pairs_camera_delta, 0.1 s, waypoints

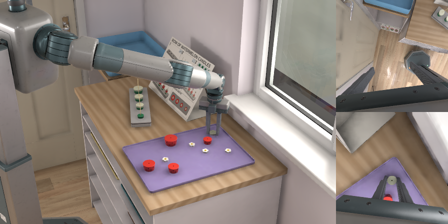R 207 89 2271, 1 86 51, 94 16 -29, 33. L -735 -513 2504, 1 87 50, 73 33 -60, 128. Base. Camera 1238, -1 -86 -50

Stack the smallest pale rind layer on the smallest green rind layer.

R: position x=-94 y=-63 z=+0 rotation rx=-0.1 ry=-5.8 rz=-3.4 grip=-6 | L: position x=-1 y=+0 z=+0 rotation rx=+0.1 ry=+0.0 rz=+0.0 | base forward=+0 left=+1 turn_left=+0.1
